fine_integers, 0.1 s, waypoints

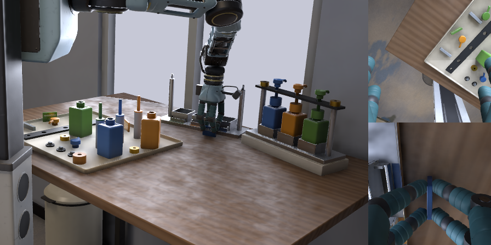R 469 -460 32, 0 0 -100, -93 36 0, 2, tips 18 -9 131, 19 9 131, -19 9 131, -19 -9 131. L 472 144 355, 0 0 -100, 0 -100 0, 112, tips 19 66 131, 19 -66 131, -19 -66 131, -19 66 131. Base. Camera -1052 -500 478, 96 8 -28, 9 -99 6
46945,-46019,3242,17767,-25898,-86,160,1830,-858,13104,1857,921,13111,-1857,856,13096,-1857,-923,13087,47194,14382,35535,-31409,-8,38,11170,1855,6610,13105,1857,-6607,13105,-1857,-6607,13105,-1857,6614,13101,0,0,0

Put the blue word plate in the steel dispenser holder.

49125,-47821,7242,17769,-25901,-80,0,1829,-286,12884,1857,-54,12705,-1857,-127,12690,-1857,13,12684,47144,14437,35552,-31422,1,20,11170,1855,6610,13105,1857,-6607,13105,-1857,-6607,13105,-1857,6614,13101,-10,26,-1
